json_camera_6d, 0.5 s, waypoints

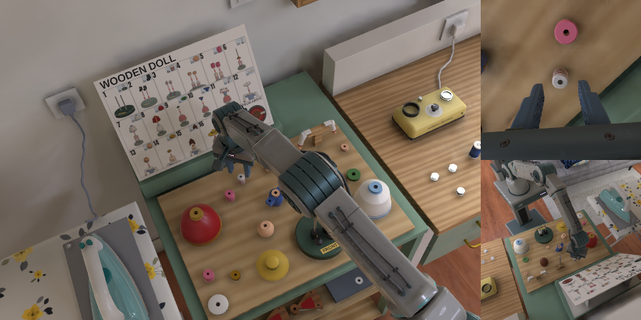R -3 29 1354, 10 57 82, -93 -23 28, 39. Camera 1201, -10 -56 -82
{"arm": {"position": [-0.003, 0.029, 1.354], "rotation": [-0.346, 0.791, -0.505, -0.933, -0.232, 0.275], "gripper": 0.039}}

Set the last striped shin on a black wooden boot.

{"arm": {"position": [0.002, 0.049, 1.382], "rotation": [-0.345, 0.791, -0.505, -0.933, -0.232, 0.275], "gripper": 0.039}}
